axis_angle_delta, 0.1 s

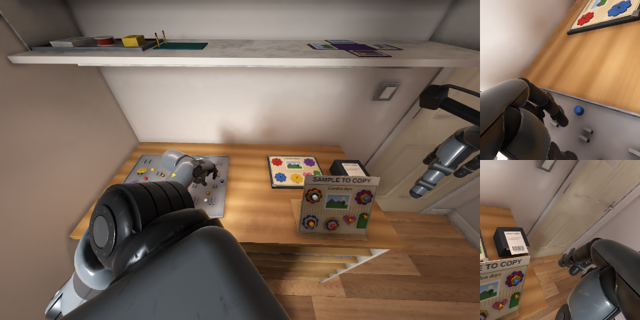R 505 13 389, 0 0 -100, 100 0 0, 96, tips 17 -13 122, 29 106 123, 6 107 125, -18 107 121. L 252 515 56, 1 1 -100, -94 -33 -1, 19, tips 17 -22 124, 26 -71 125, 6 -44 75, -13 -40 67. Base. Head 54 44. Camera 98 66 624, 42 58 -70, 81 -59 0

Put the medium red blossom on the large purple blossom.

right position: 0.0 0.0 0.0
left position: -4.6 2.4 0.0; rotation: 0.06 0.08 1.00 5.0; gripper: 1.9; thumb: 0.1 0.0 0.0; index: 0.0 0.0 0.0; middle: 0.0 0.0 0.0; ring: 0.0 0.0 0.0
base: 0.0 0.0 0.0
